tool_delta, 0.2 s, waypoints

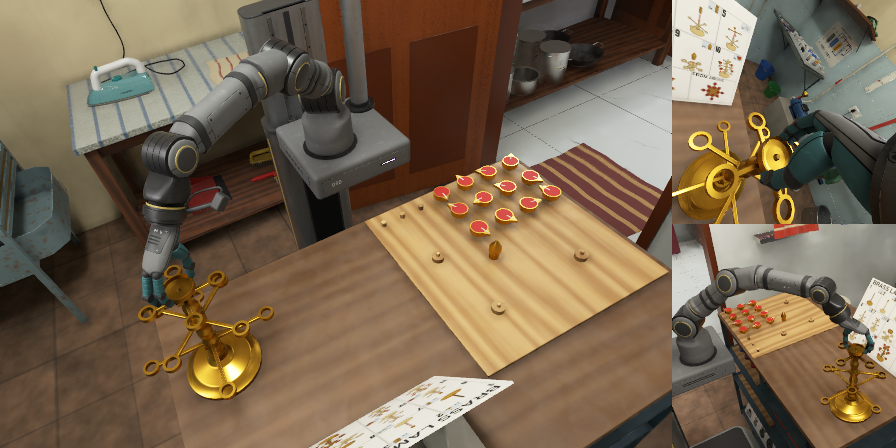R -328 562 439, 0 100 0, -43 0 -90, 47, tips 13 9 104, 18 69 105, 4 70 105. Base. Camera 830, -9 71 70, 99 12 0

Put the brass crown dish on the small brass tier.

R500499509500500500499t500499500i500501500m500501500 B500500500
